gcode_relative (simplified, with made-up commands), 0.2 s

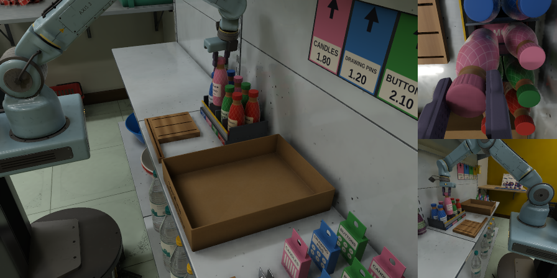R 672 40 241, -2 21 -98, 99 13 0, 31. Camera 232 -980 641, 29 79 -54, 94 -35 -1

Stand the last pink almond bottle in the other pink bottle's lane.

G91 G1 X2.4 Y1.5 Z-8.8 A0.0 B-0.1 C0.6 S22.0
